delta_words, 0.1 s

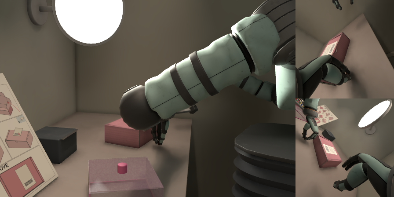R 148 209 1207, -34 94 -7, -92 -35 -17, 43, tips 13 12 105, 18 67 105, 4 68 105. L 49 313 953, 0 100 0, 43 0 -90, 0, tips 13 -34 104, 18 -47 105, 3 -44 105. Base. Camera 1120, 0 17 98, 100 -3 0

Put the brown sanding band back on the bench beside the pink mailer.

R right 0 open 1t500500500i500500500m500500500 L right 9 down 2 away 29 tipaway 0t499493498i499504499m500502499 B500500500
